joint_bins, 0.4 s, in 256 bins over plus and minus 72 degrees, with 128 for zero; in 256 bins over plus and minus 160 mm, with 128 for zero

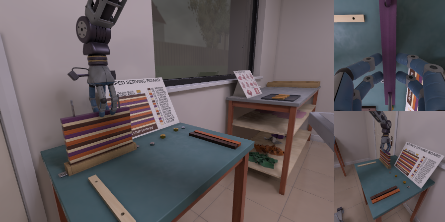R joints 3 50 81 0 49 14, 841 -38 1013, -1 0 -100, 96 -29 -1, 21, tips 19 -18 146, 18 19 146, -18 19 146, -18 -19 146. Torso joints 558. Base. Camera 385 331 1132, 48 -85 -23, -87 -49 -4

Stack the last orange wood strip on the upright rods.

127 115 144 128 125 130 45 128 127 128 128 128 128 128 128 128 128 128 128 128 128 128 128
